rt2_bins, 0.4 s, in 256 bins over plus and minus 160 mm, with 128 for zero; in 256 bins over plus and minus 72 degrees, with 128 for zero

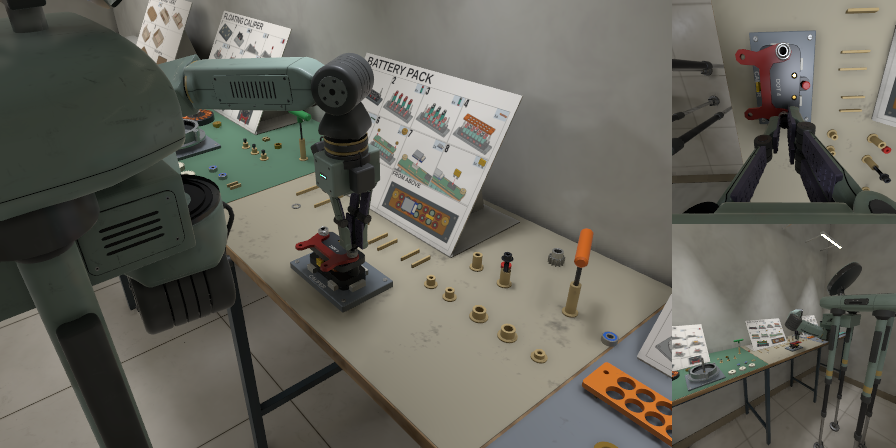R 512 39 106, 1 0 -100, 100 -4 1, 9. Base. Camera 86 -554 572, 48 71 -52, 81 -58 -5

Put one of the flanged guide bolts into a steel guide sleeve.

0 128 129 128 128 128 54 255 128 128 128
